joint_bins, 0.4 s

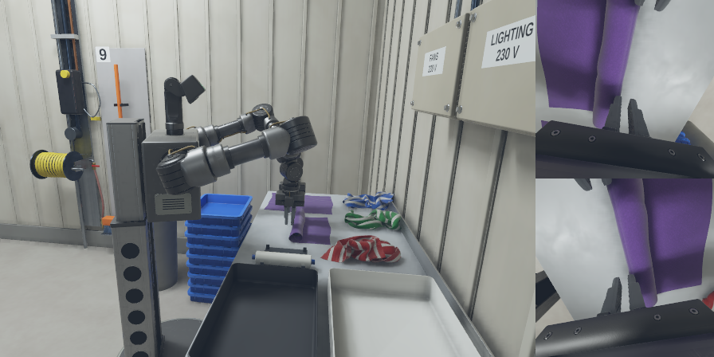R joints 109 7 -113 106 -66 13 117, 475 -61 54, 0 0 -100, 94 -34 0, 13. L joints 111 6 -119 97 -61 18 70, 520 71 54, 0 0 -100, -94 33 0, 13. Torso joints 624. Base. Camera 136 -1286 558, 19 95 -25, 98 -19 1

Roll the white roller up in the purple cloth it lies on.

127 129 127 123 128 129 123 29 127 126 127 121 128 130 124 30 128 128 128 128
